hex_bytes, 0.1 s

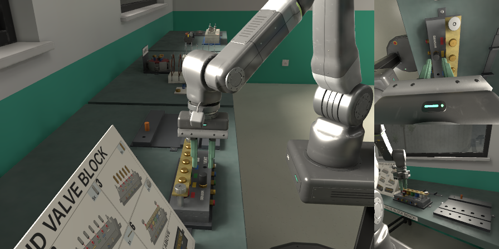R 34 385 669, -1 100 0, -99 -1 10, 26. Base. Camera 1316, 0 40 92, 100 1 0

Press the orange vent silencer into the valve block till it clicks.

71D8887C0800800800BB7800800800
